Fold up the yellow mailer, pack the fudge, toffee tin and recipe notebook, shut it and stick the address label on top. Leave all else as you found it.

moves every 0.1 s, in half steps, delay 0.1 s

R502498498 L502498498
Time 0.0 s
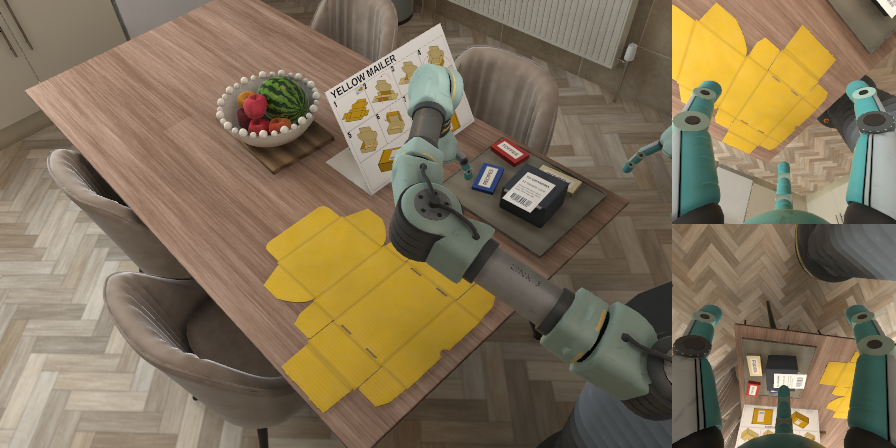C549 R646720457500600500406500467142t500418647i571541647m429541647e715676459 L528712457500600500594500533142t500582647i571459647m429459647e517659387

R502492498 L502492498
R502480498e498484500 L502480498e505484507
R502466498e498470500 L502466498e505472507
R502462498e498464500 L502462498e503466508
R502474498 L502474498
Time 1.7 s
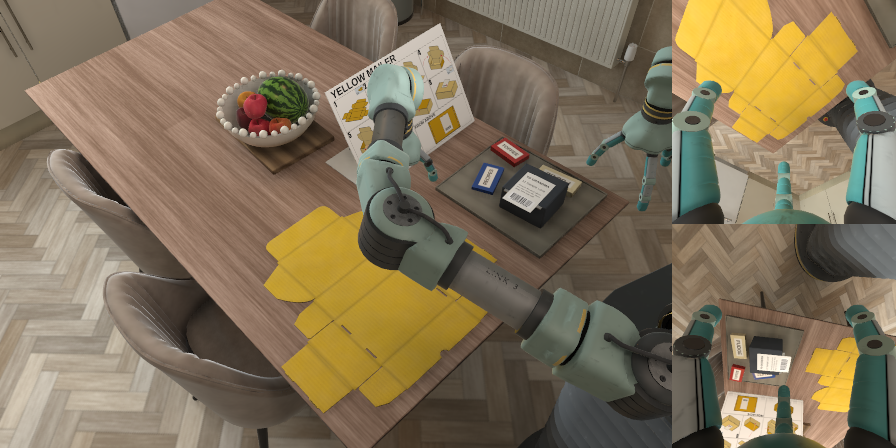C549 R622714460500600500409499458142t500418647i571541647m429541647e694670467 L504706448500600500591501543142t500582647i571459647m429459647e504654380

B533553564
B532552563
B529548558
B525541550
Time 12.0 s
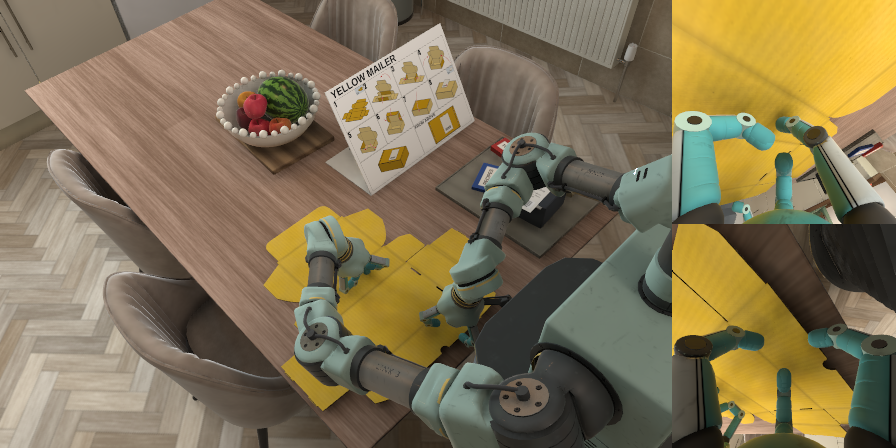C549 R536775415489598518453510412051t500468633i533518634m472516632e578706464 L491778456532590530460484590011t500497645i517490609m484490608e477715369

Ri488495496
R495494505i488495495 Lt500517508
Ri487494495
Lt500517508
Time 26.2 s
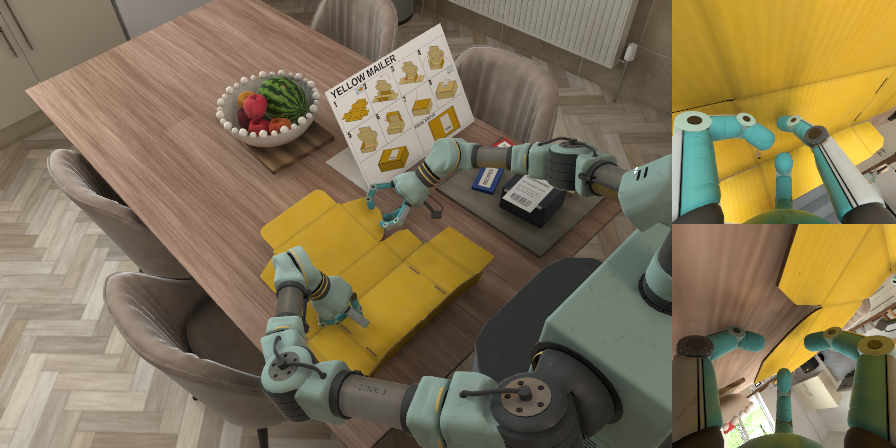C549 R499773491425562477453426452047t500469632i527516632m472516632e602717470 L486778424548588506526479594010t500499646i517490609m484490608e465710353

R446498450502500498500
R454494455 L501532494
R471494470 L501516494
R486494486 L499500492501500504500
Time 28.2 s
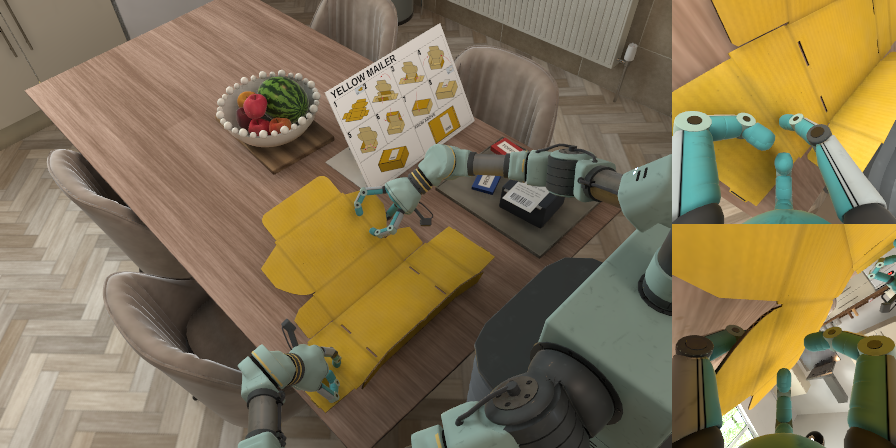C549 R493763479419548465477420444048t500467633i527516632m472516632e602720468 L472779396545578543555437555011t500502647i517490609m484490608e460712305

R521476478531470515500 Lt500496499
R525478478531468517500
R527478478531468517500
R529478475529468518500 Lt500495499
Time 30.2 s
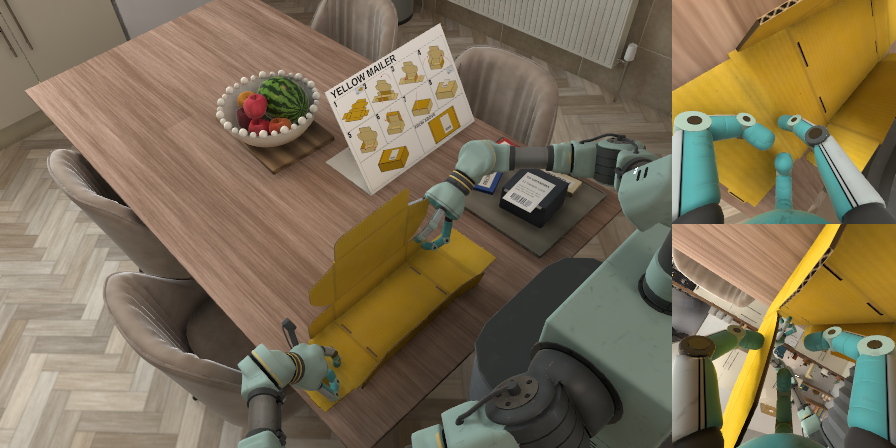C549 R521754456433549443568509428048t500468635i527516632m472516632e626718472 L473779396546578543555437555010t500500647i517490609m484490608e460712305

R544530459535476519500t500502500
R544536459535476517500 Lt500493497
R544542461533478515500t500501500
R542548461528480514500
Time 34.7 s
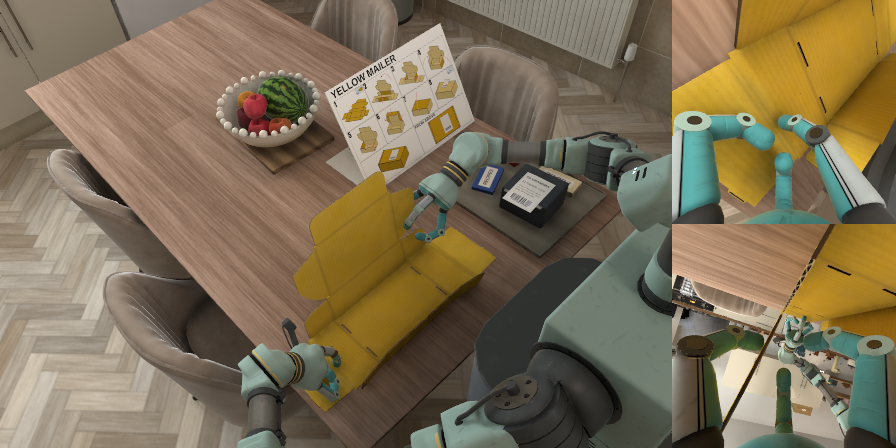C549 R517753466431547445555485418047t500468633i527516632m472516633e622717473 L473779396546578543555437555010t500500647i517490609m484490608e460712305

R578508569503498493500 L500474500487480494500
R559528551509492482500 L500474502482470491500t500500501
R531550532515484469500 L500484500480464489500t500505502
R506572515521478456500 L496492503473454486500t500506502
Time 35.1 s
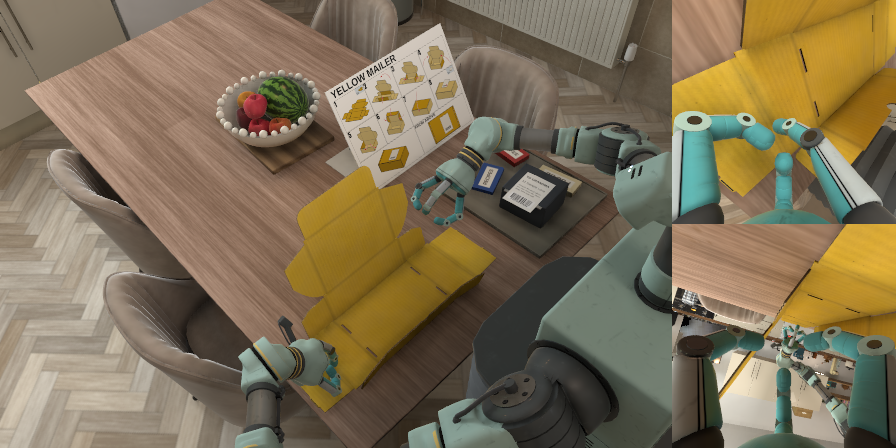C549 R529756477435552445556483419047t500468633i527516632m472516633e628713475 L473775396544580542546440566013t500494645i517490609m484490608e459710304

R493580507525476452500 L493496505469444483500
R494560503520482462500 L493496507467438481500
R498530502 L495496505465436481500
R504508499 L497496507465436481500t500501500
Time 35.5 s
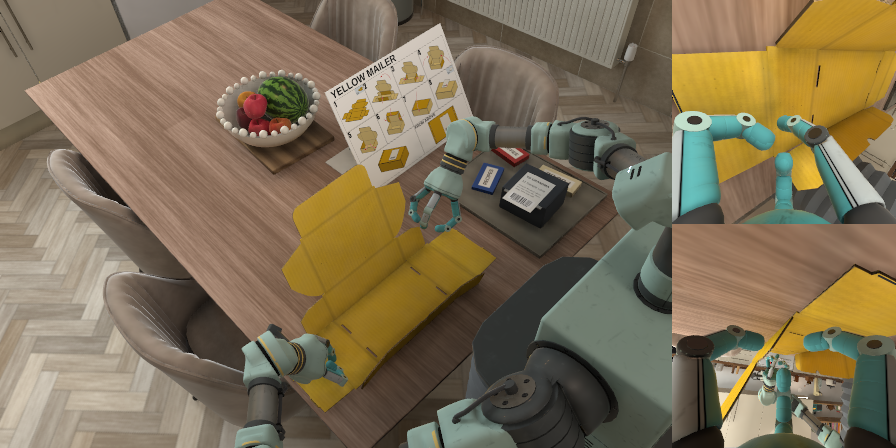C549 R528769479457572446561478424047t500468633i527516632m472516633e614709476 L471775397538583541514451586010t500499646i517490609m484490608e459709305

R504498497502500498500 L499496508465434481500
R504498497 L502496512464434479500
L507496517464434479500
L529498532467440481500
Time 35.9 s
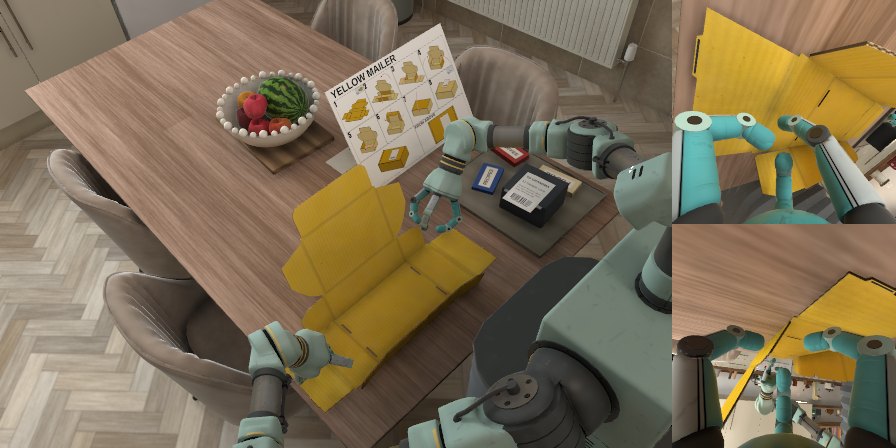C549 R529770479459574446561478424047t500468633i527516632m472516633e612708476 L471775399533587537474471592010t500500646i517490609m484490608e459709308

L554500548471448484500
L583498564476458488500
L597498574480464489500
L601500575482468491500
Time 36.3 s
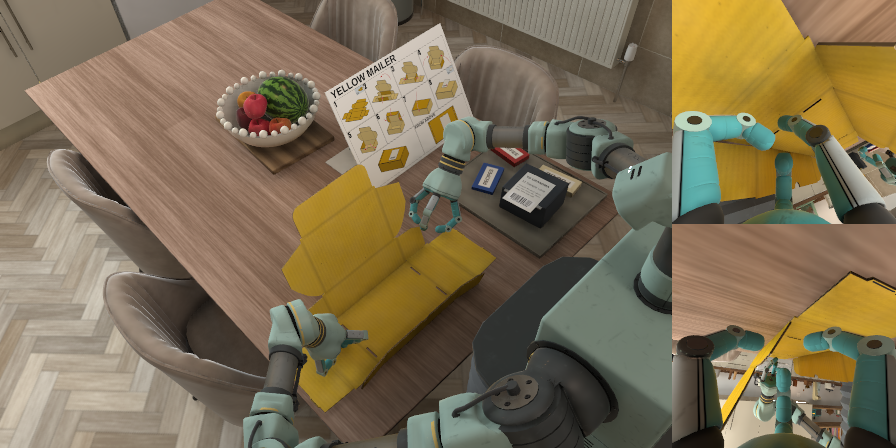C549 R529770479459574446561478424047t500468633i527516632m472516633e612708476 L480775407532589531445490583010t500500646i517490609m484490608e459712317

L594508568485472492500
L566518546491480495500
L534528523
L509532505
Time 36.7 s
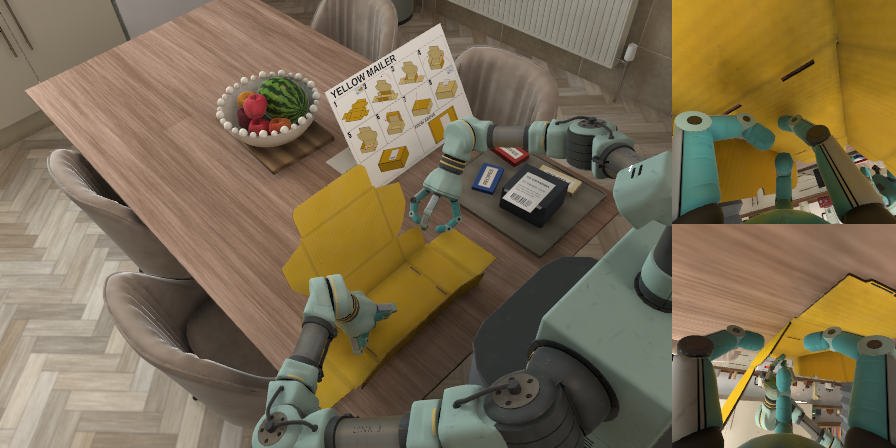C549 R529770479459574446561478424047t500468633i527516632m472516633e612708476 L494777419531591529432499574010t500500646i517490609m484490608e462717332

L502532498
L503532493t500502502
hold
Lt500507506
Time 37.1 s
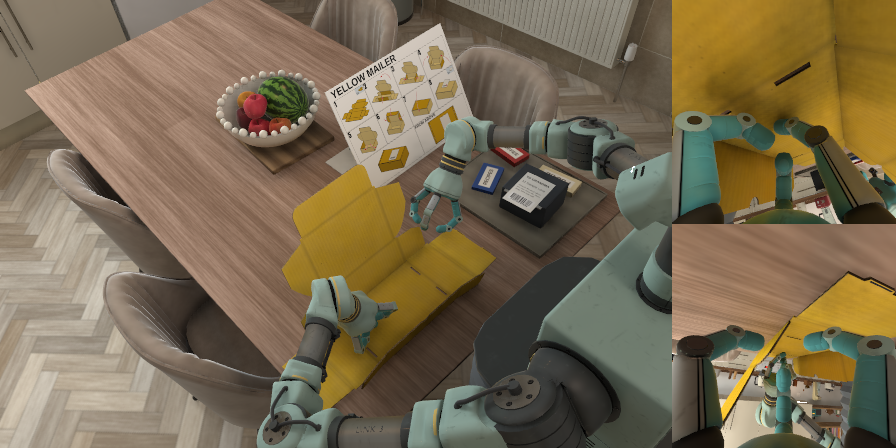C549 R529770479459574446561478424047t500468633i527516632m472516633e612708476 L494779420530590531432498573013t500494642i517490609m484490608e464719333

hold
Lt500510507
hold
Lt500511508
Lt500512508
R502496498 Lt500513509
L508528487t500515509
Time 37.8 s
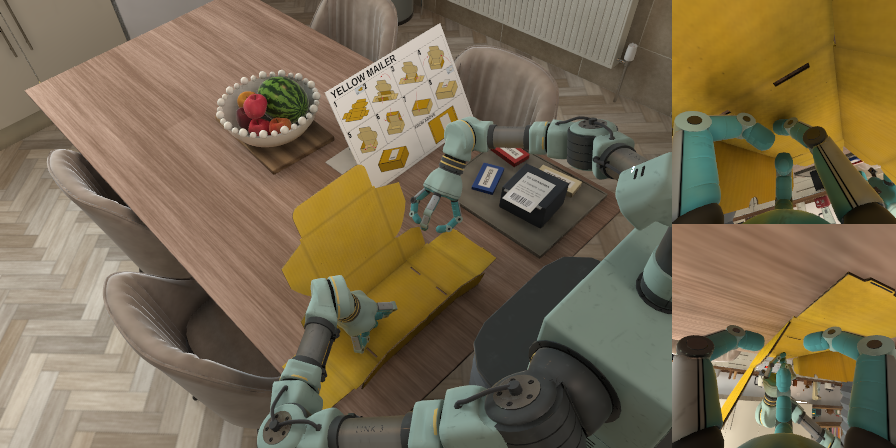C549 R529770479459574446561478424047t500468633i527516632m472516633e612708476 L494779420530590531432498573014t500494643i517490609m484490608e464719333

Lt500516509
Lt500516509
Lt500517509
Lt500518510
R493506491 Lt500519510
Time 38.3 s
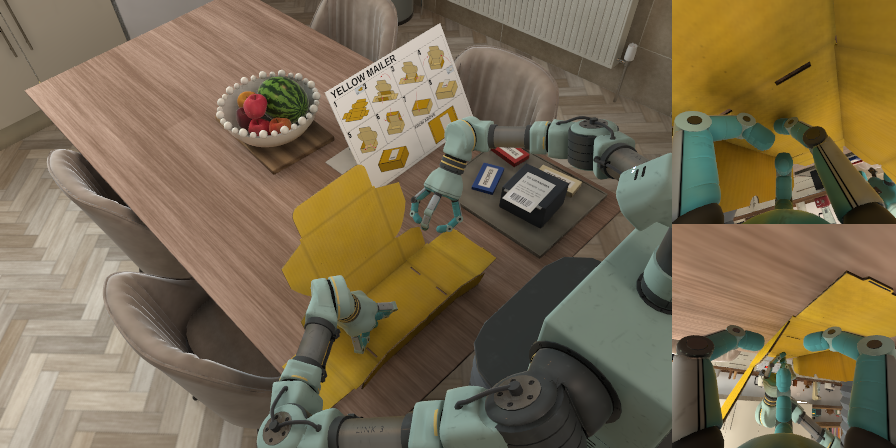C549 R529770479459574446561478424047t500468633i527516632m472516633e612708476 L494779420531590531432498573013t500495643i517490609m484490608e464719333

R478522475500502500500 Lt500520510
R469534460498504500500 Lt500521510
R472534454496508499500 Lt500522510
R492520449493510497500 Lt500523511
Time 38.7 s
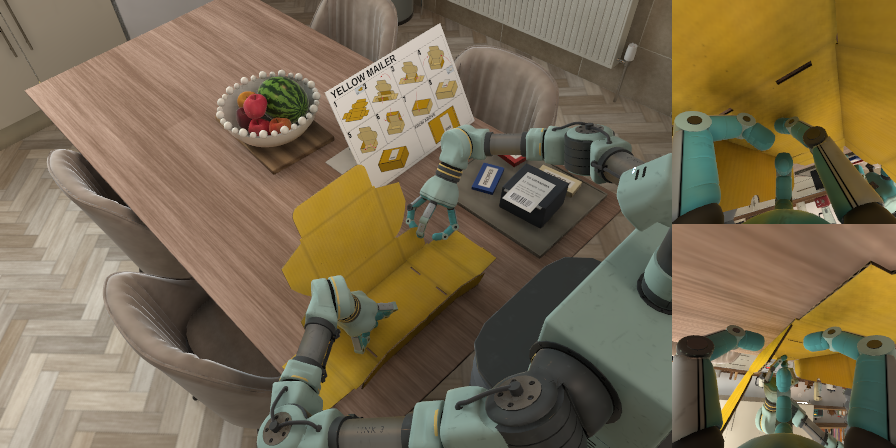C549 R526774474458573446560478423047t500468633i527516632m472516633e611711475 L494778420531590531432498573012t500496644i517490609m484490608e463719333

R518500445489512496500
R533484440487514496500 Lt500524511
R532476434487514496500 Lt500525511
R517476426487518492500
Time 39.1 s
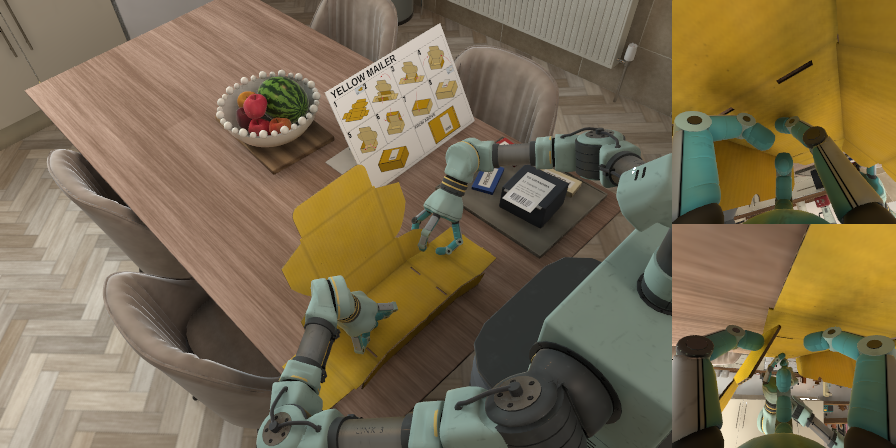C549 R528774465456571446553472420048t500468633i527516632m472516633e617714474 L494778420531590531432499573012t500497645i517490609m484490608e463719333

R496480424485528484500 Lt500526511
R479482428484538478500t500501499
R468486440483548472500 Lt500527511
R462490451483554470500t500501499
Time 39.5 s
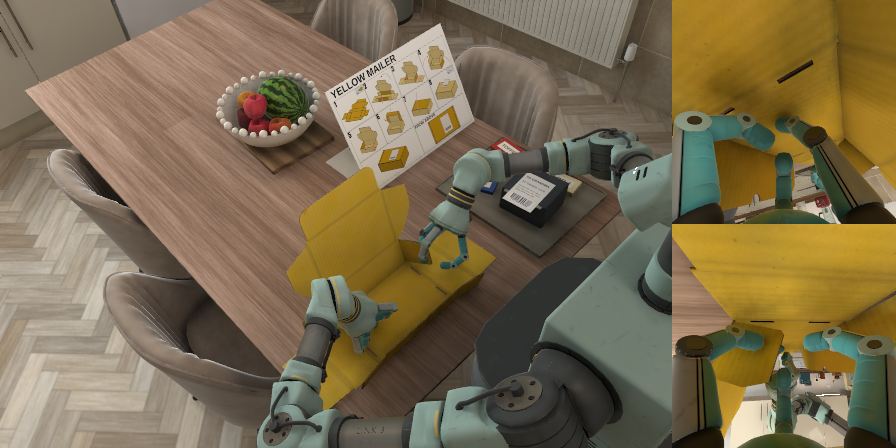C549 R528771453453571448535461415048t500467633i527516632m472516633e623715474 L494778419531590530432499573012t500497645i517490609m484490608e463719333

R457492458483558470500
R452496465486560474500t500501500 Lt500528511
R446500468487560482500
R443506473495560495500
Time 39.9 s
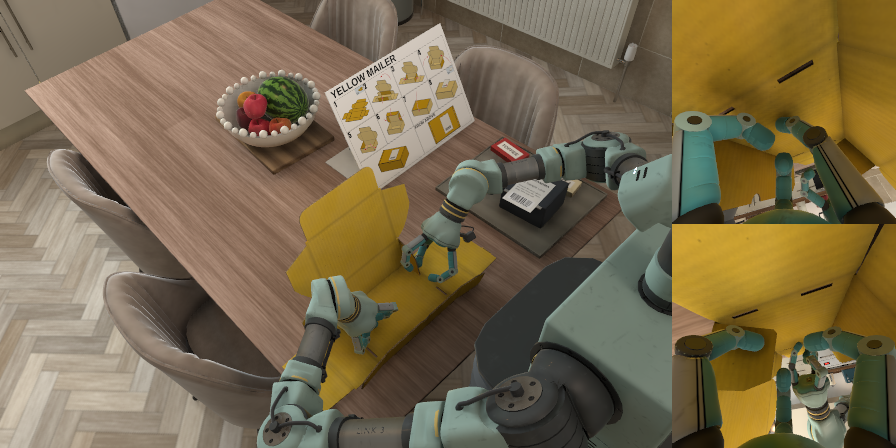C549 R520770446449575458498450413047t500468632i527516632m472516633e620715474 L494778419531590530432499573011t500497645i517490609m484490608e463719333

R439510475506558509500 Lt500529511
R438512481515554520500
R442512489520548525500 Lt500530511
R453510497522538523500
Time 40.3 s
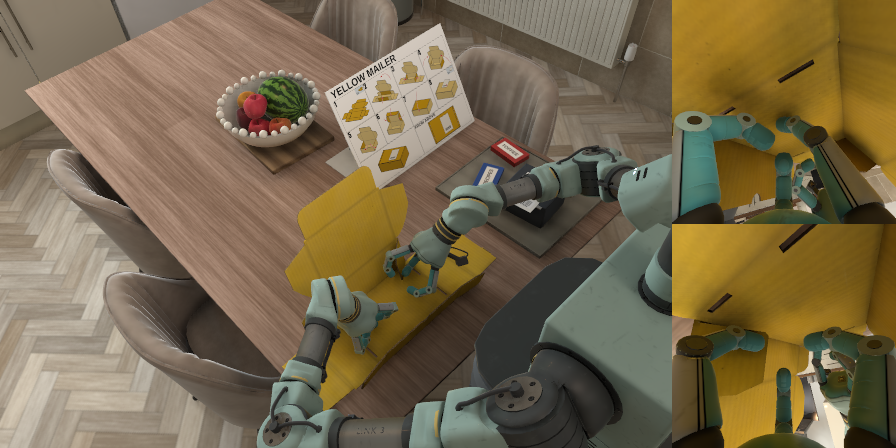C549 R510772442435574480471452417047t500469632i527516632m472516633e616722470 L494778419531590530432499573011t500498645i517490609m484490608e463719333

R468506501517528516500 L503532495496500501500t500530511
R481504505511516508500
Rt500500501
Rt500499501
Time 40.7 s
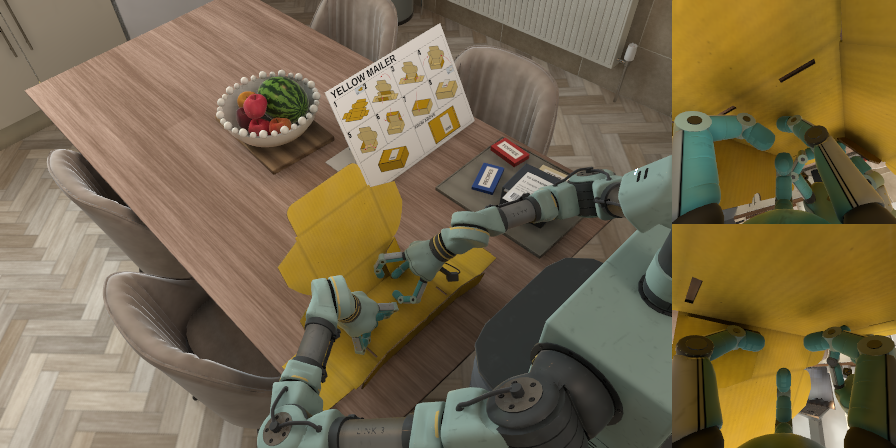C549 R504773443427568497463457418047t500469632i527516632m472516633e614731464 L494778419531590530432499573010t500499645i517490609m484490608e463719333

Rt500499502
hold
hold
R506498499496496499500t500499501
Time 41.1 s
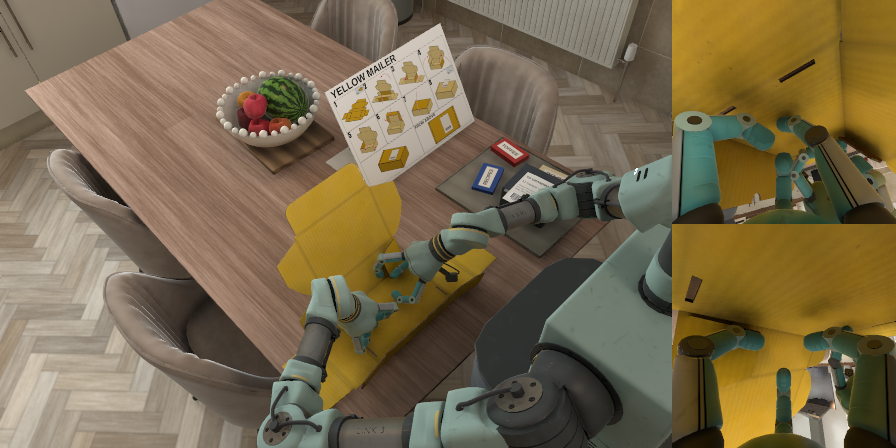C549 R504773443427568498462458418047t500468634i527516632m472516633e614732463 L494778419531590530432499573011t500499645i517490609m484490608e463719333

R520494499489484492500 Lt500529510
R537488502481472483500
R552484508474460474500e514442540 L503532495
R561482513473452472500e512446535
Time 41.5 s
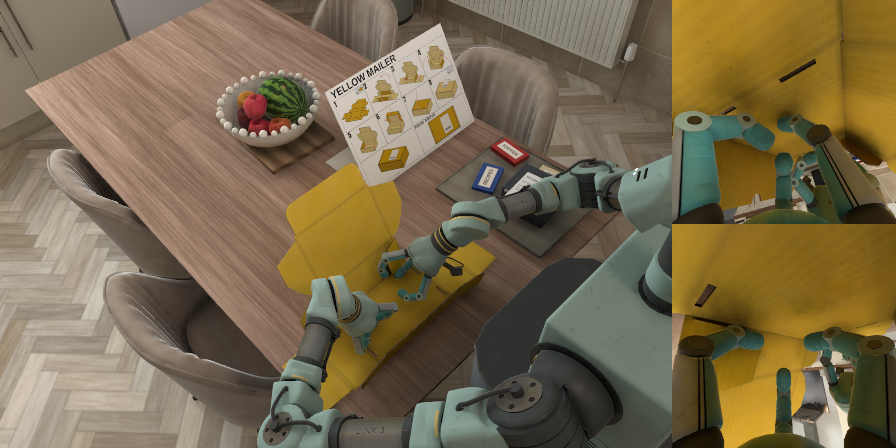C549 R508772442432572486468454417048t500468634i527516632m472516633e615728466 L494778419531590530432499573010t500499644i517490609m484490608e463719333

R566482518483440484500 Lt500527511
R567484524498432498500
R564492532508428515500t500500499 Lt500526511
R557500540514430526500t500501498
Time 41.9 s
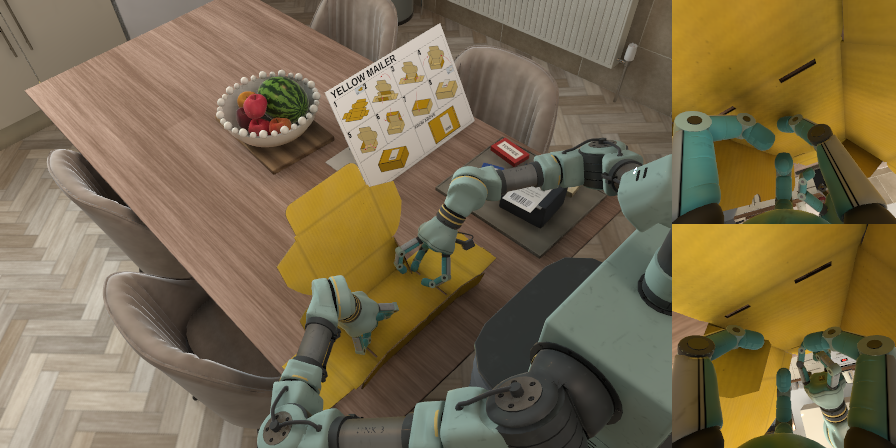C549 R519770445448576460494450414048t500467635i527516632m472516633e619719472 L494779419531590530432499573010t500499644i517490609m484490608e464719333

R550504545517430534500
R541506544515436534500 Lt500526512
R527504530512456524500
Lt500525512
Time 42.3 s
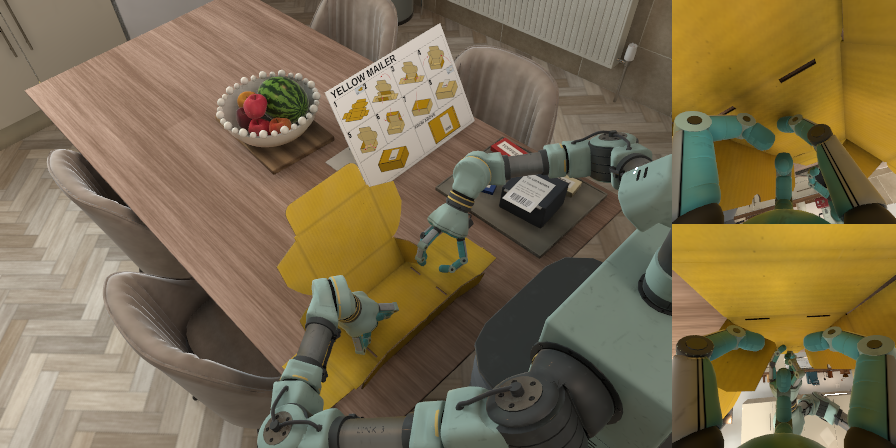C549 R528771452454571447537461416047t500468633i527516632m472516633e623716474 L494778419531590530432499573010t500499644i517490609m484490608e464719333

hold
Lt500527512
R500500500500500500500
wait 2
R533486529500496502500
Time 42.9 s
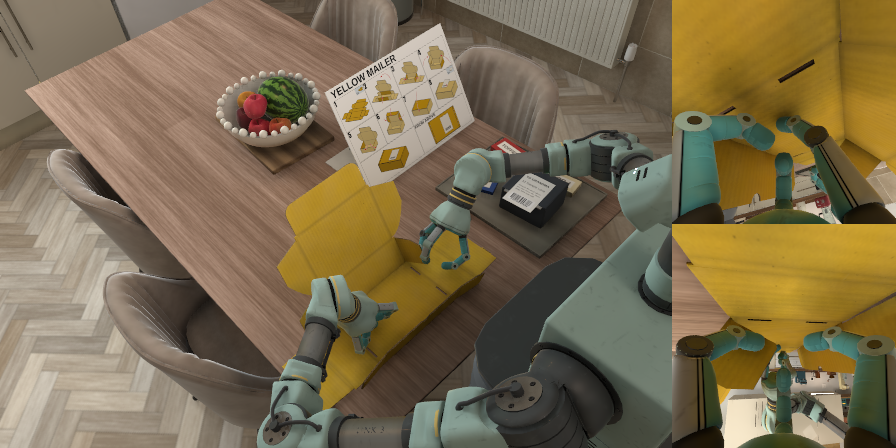C549 R529771453454570446543464417047t500468633i527516632m472516633e624716474 L494778419531590530432499573011t500498645i517490609m484490608e463719333

R565474553503498506500
R591476550505520503500 Lt500528511
R592490518506546501500
R585504489506564497500
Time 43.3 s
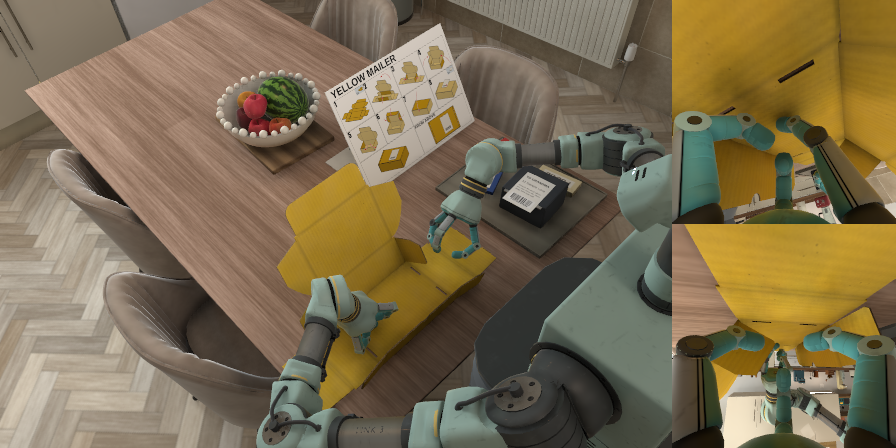C549 R537768460452570447542466416047t500468633i527516632m472516633e633713475 L494778419531590530432499573011t500498645i517490609m484490608e463719333

R573508472504572497500e630502461
R561508466504572497500e612518450
R557510465501572496500e595528445
R547512462501568496500e571536446 Lt500529511
